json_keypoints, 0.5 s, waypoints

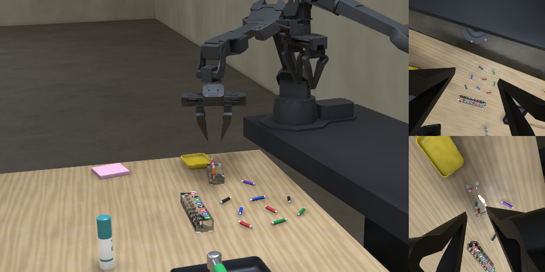R 448 -119 109, 1 0 -100, -94 34 -1, 30. L 291 36 255, -2 3 -100, 0 100 3, 66. Camera 955 1320 544, -31 -91 -27, -95 33 -3
{"right": {"points": [446.9, -118.3, 228.8, 471.6, -127.0, 109.1, 424.2, -110.0, 108.6]}, "left": {"points": [293.2, 32.5, 374.6, 291.1, 79.4, 256.1, 291.1, -6.6, 253.3]}}

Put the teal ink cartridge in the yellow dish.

{"right": {"points": [458.9, -104.2, 199.4, 483.8, -111.7, 79.6, 435.4, -97.8, 79.3]}, "left": {"points": [293.2, 32.4, 374.5, 291.1, 79.3, 256.0, 291.1, -6.6, 253.1]}}
